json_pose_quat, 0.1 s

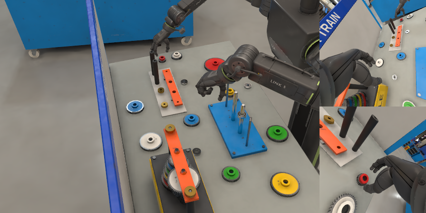R 524 -419 52, 0 0 -100, 99 17 0, 44, tips 12 11 104, 20 68 105, 6 68 105, -8 33 55, -18 33 50. L 480 218 305, 0 1 -100, -70 71 0, 42, tips 13 -12 105, 20 -66 105, 5 -66 105, -8 -34 56, -18 -33 50. Base. Camera 756 980 1047, -10 -71 -70, -97 21 -8
{"right": {"position": [0.524, -0.419, 0.052], "rotation": [0.001, 0.643, 0.766, 0.000], "gripper": 0.044, "thumb": [0.012, 0.011, 0.104], "index": [0.020, 0.068, 0.105], "middle": [0.006, 0.068, 0.105], "ring": [-0.008, 0.033, 0.055], "little": [-0.018, 0.033, 0.050]}, "left": {"position": [0.480, 0.218, 0.305], "rotation": [0.001, -0.380, 0.925, 0.003], "gripper": 0.042, "thumb": [0.013, -0.012, 0.105], "index": [0.020, -0.066, 0.105], "middle": [0.005, -0.066, 0.105], "ring": [-0.008, -0.034, 0.056], "little": [-0.018, -0.033, 0.050]}, "base": [0.000, 0.000, 0.000]}

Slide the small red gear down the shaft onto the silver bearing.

{"right": {"position": [0.524, -0.417, 0.052], "middle": [0.005, 0.069, 0.105], "little": [-0.018, 0.033, 0.049]}, "left": {"thumb": [0.012, -0.012, 0.104], "ring": [-0.008, -0.034, 0.055], "little": [-0.018, -0.033, 0.051]}}
